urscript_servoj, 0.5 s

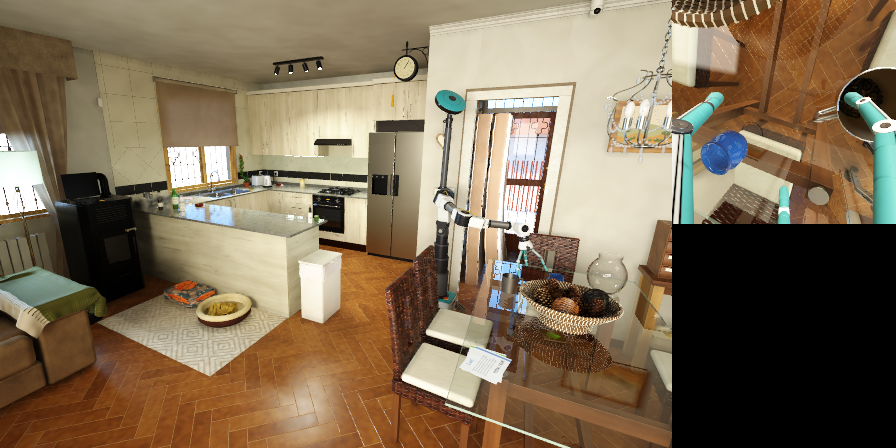R joints 73 55 -82 89 72 -68 -131, 695 -372 917, 28 5 -96, -93 24 -27, 175, tips 0 -96 200, 83 48 200, -83 48 200. Torso joints 420. Base. Camera 741 -2825 1762, -53 81 -25, 84 55 0
servoj([1.2712, 0.9535, -1.4312, 1.5494, 1.2579, -1.1888, -2.2779])
rq_move(0)
set_thumb([0.000, -0.096, 0.200])
set_index([0.083, 0.048, 0.200])
set_middle([-0.083, 0.048, 0.200])
set_torso([0.420])
set_base([0.000, 0.000, 0.0000])

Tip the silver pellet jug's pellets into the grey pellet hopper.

servoj([1.4142, 0.8982, -1.4958, 1.4375, 1.4541, -1.4714, -2.6121])
set_torso([0.422])
